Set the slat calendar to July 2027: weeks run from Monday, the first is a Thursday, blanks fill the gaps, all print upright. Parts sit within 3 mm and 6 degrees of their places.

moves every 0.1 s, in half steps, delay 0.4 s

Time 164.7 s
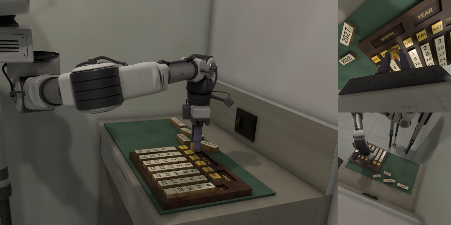C516 R523591478501600501508501400024e465533407

R530510421500574500500e489498493
R520514445500552500500e497500497
R512516466498532500500e498504498
R505510485498514500500
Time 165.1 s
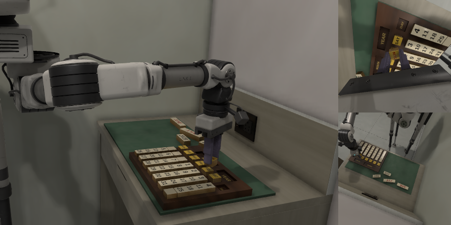C516 R531591455500600501438501422024e457531402

R503504497500504500500
R500500500
hold
hold
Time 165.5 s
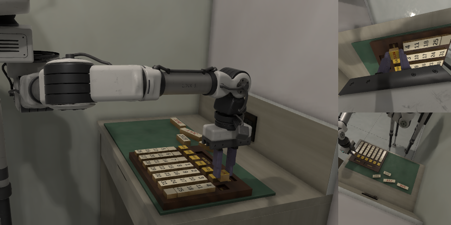C516 R537594440500600501408500462024e456532401

R500504502
R500510502
R500512500
R500512500
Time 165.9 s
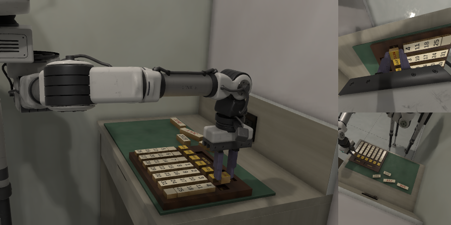C516 R537594439500600501407500464024e456532401

R500512500
R500512500
R500512500
R500512500
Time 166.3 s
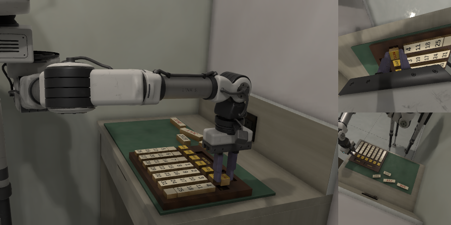C516 R537596439500600501407500463024e456533401

R500512500
R500510500
R500506500
hold
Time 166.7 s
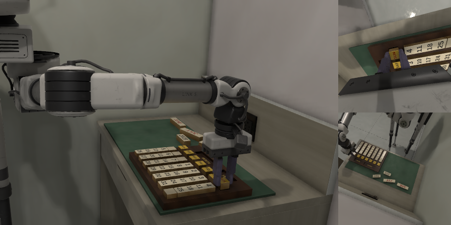C516 R537599439500600501407500463024e456534401

hold
R500500500500500500510
R500500500500500500506
hold
